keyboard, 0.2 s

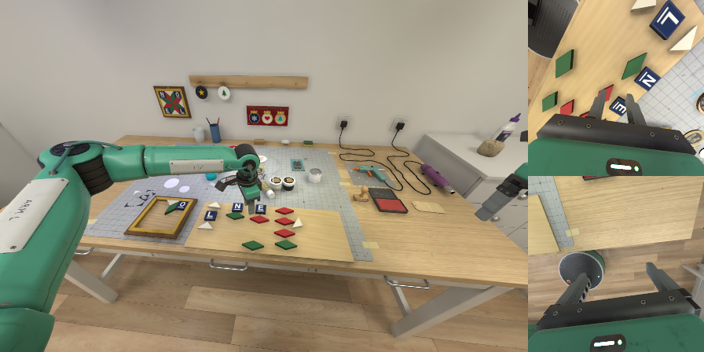R 535 298 249, 0 100 0, 100 0 -3, 110. L -55 486 444, -1 100 0, -39 0 92, 37. Base. Camera 560, 0 61 79, 100 0 0

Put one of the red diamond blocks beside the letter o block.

L> d56 f8 s9 e3
